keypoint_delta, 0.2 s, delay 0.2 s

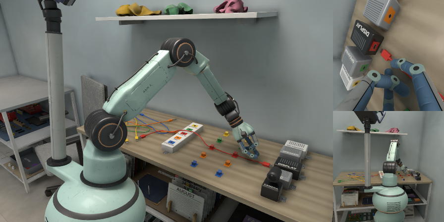R 378 575 895, 52 76 -39, -61 64 46, 21, tips 0 28 102, 12 7 147, -12 7 147. Base. Camera 622, -1 37 93, 100 3 0

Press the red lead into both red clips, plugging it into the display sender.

R518527489502497497497503502t500500500i500500500m500500500 B500500500
